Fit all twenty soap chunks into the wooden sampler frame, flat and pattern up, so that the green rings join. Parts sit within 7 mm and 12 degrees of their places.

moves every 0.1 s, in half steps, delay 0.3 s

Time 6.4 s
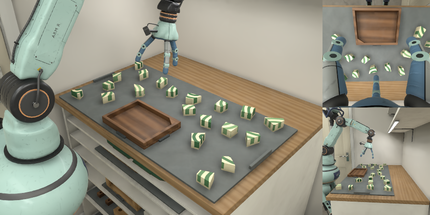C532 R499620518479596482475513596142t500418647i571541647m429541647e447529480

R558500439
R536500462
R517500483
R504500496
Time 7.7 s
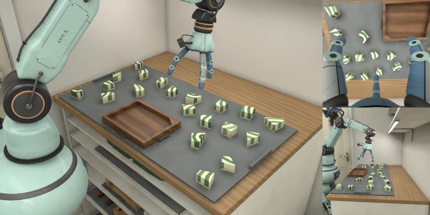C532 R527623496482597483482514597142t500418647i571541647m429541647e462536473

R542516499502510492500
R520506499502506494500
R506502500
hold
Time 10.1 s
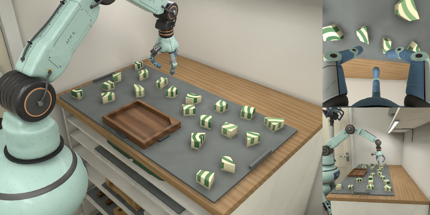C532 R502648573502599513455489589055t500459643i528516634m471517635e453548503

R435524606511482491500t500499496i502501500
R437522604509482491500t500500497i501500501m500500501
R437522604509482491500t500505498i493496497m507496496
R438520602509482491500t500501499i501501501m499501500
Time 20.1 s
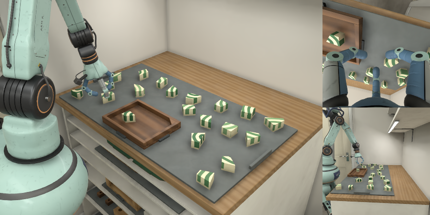C532 R438657535519598504450506586046t500469633i527516632m473515632e420522485

R415502575493436516500
R434508558495452512500
R460514538498470508500
R483512517500486504500
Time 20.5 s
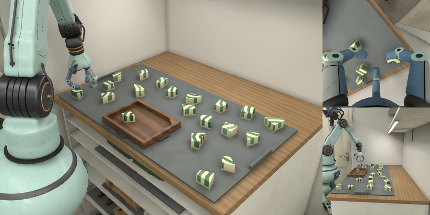C532 R417657553507600501413506549046t500469633i527516632m473515632e414528496

hold
hold
hold
R502512498t500502500i498499500m502499500
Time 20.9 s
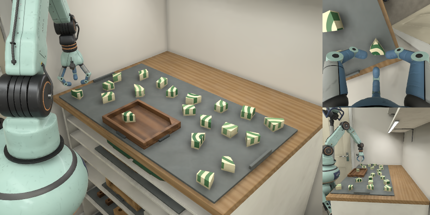C532 R407659562501600499403501525046t500469633i527516632m473515632e411533503

R502524498502498500500t500501500i497498499m503499499
R502534498t500502500i498499500m502499500
R502540498t500503499i498498499m502499499
R502534498t500501500i500500501m500500501
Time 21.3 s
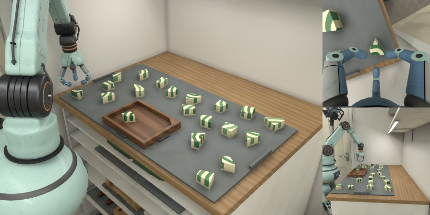C532 R407659562501600499403501525046t500469633i527516632m473515632e411533503

R500522500m500500501
R500510500
hold
hold
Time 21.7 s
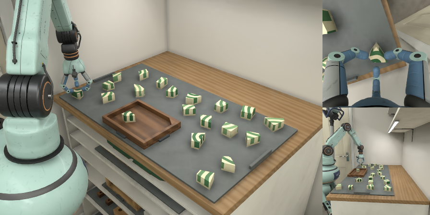C532 R408667561501600500403501524040t500473632i524514632m476514632e411536507

hold
Rt500512500i489494500m510494500
R498500500
Rt500502499i497498499m503498499
Rt500499498i498498497m502498497
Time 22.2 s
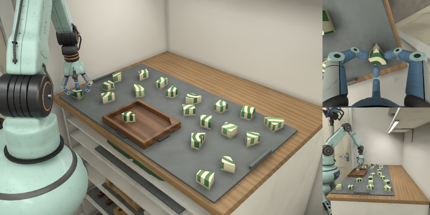C532 R408669561501600500403501524041t500472633i525514633m476514633e411537508

Rt500500497i497498496m503498496
Rt500502499m504498498
Rt500503499i496498498m504498498
Rt500504499i495497498m505497498
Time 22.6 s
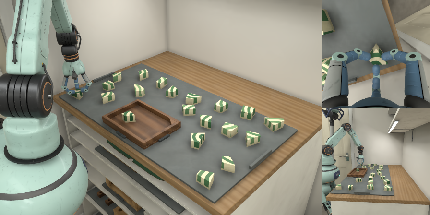C532 R407669561501600500403501524027t500478632i518510632m482510632e411537508

R500494500i494497497m506497497
R500484500t500505498
R500466500i493496496m508496496
R502452496t500506497i492495495m508496495
R513448487m509495495
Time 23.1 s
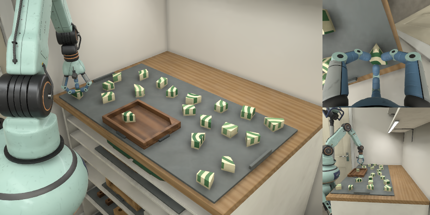C532 R408668561501600500403501524026t500479632i518510632m482510632e411537508

R528452474498502502500
R553468453498504502500
R574488432500506500500
R587498421500508500500
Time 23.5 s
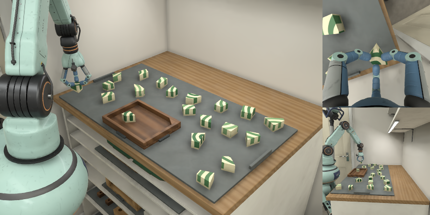C532 R409658559501600500403500524026t500479632i518510632m482510632e412532502

R589500417500508500500
R591502415498508498500
R589502415498508498500
R591500415498508498500
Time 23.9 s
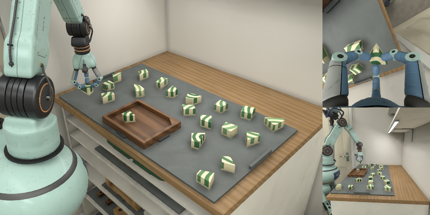C532 R425655545499600500404499529026t500479632i518510632m482510632e418525491

R591500415498508498500
R591500415498508498500
R592500413498508498500t500507496i491495495
R587500417498506498500
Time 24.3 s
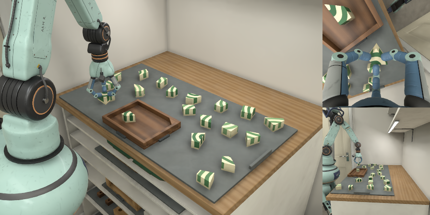C532 R442655528499600500406499534026t500479632i518510632m482510632e425522481

R583502423498506498500
R562510444498506498500
R540516462
R519512483
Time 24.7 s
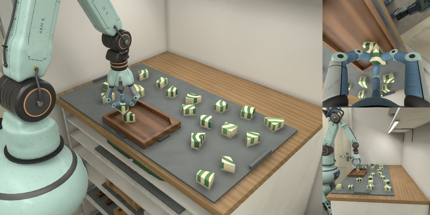C532 R463655508499600501408499540026t500479632i518510632m482510632e431520473

hold
hold
hold
hold
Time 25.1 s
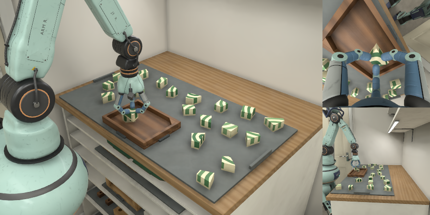C532 R471658501499600500409499541026t500479632i518510632m482510632e436521471

R500500504500498498500
R498502506500496496500
R496504506
R498506502
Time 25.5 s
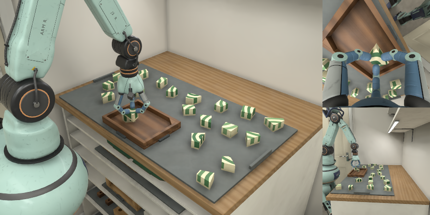C532 R471658501500600500409500541026t500479632i518510632m482510632e436521471

R500508500
R500508500
R500510500500502500500
R500512502500504500500
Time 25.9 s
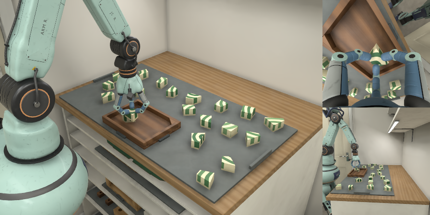C532 R470659502502600500408502540026t500479632i518510632m482510632e436521472

R500512502500504500500
R500510500
R500510500
R500510500
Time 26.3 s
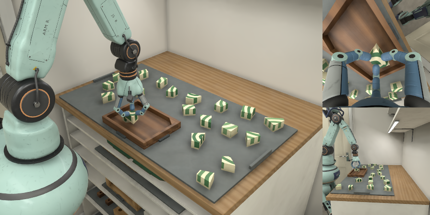C532 R470661502501600500409501541026t500479632i518510632m482510632e437522473

R500512500
R500512500500502500500
R500510502500504500500
R500510502m510495494
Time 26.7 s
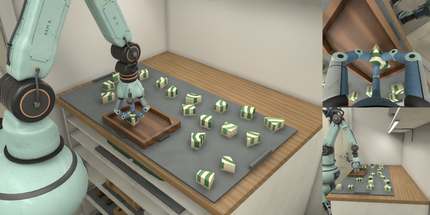C532 R470663502502600500409502542026t500479632i518510632m482510632e439523475

R500508502
hold
hold
hold
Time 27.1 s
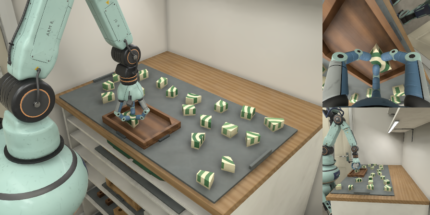C532 R470666503502600500410502543026t500479632i518510632m482510632e441525477

R500498500t500506496i493496496m509496495
Rt500503498i497498498m504498498
R500492500t500499500i501500500m499500500
R500486498t500497500i502501500m497501500
R500474498t500495501i504503500m495503500
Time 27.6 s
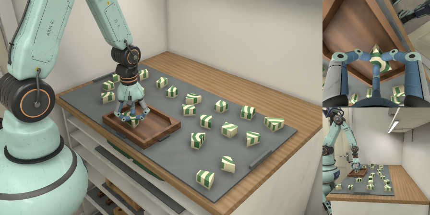C532 R470666503502600500410502543026t500479632i518510632m482510632e441525477

R502464502500502500500t500492500i507504500m493504500
R507466514500510500500t500494500
R518476529500520502500
R537488554500536502500
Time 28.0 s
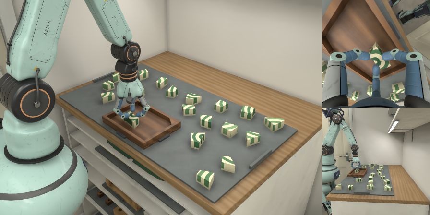C532 R470661503502600500410502544033t500475632i520512632m479512632e439523475

R553496577502550500500
R561500588502558500500
R563500590502560502500
R562500592502560502500
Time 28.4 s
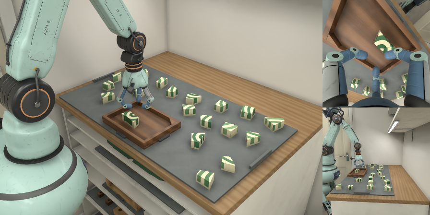C532 R476657512501600499421501562043t500470632i525514632m475514632e438523475

R562500592500562500500
R564500594500564500500
R562500592502562498500
R561500590502560498500
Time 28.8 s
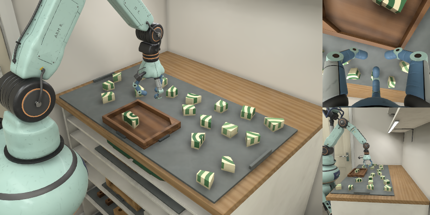C532 R490657532500600499457501590043t500470632i525514632m474514632e446532486

R557500582502556500500
R542508561502542500500
R528514540502526498500
R513510519502512498500
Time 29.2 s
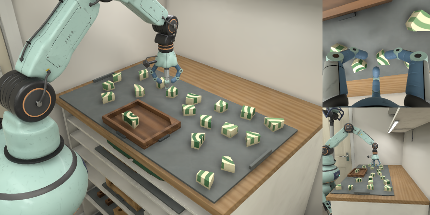C532 R504657552500600498502502600043t500470632i525514632m474514632e454545497

hold
hold
hold
R500510500t500498500i502501500m499501500
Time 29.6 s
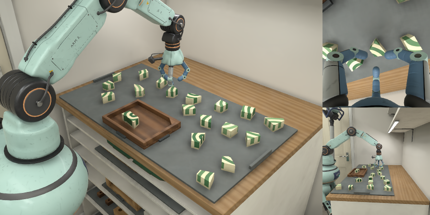C532 R509659559500600499520501598043t500470632i525514632m474514632e459554503

R500524500
R500536500
R500540500
R500532500
